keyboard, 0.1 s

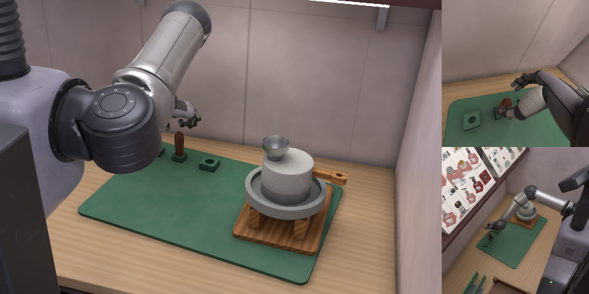R -95 647 1181, -15 91 39, 93 0 36, 46, tips 13 10 104, 20 68 105, 5 69 105, -9 34 55. Base. Camera 764, 1 52 86, 100 -2 0

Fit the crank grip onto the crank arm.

> f6
